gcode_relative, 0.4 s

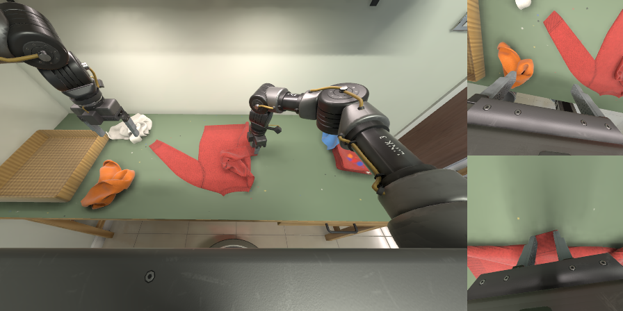R 601 -106 804, 0 0 -100, -98 -22 0, 33. L 500 401 1021, 0 0 -100, 0 -100 0, 110. Base. Head 0 54. Camera 123 1 1415, 58 0 -81, 0 -100 0

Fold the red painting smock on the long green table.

T1 G91 G1 X-0.1 Y-0.5 Z-6.8
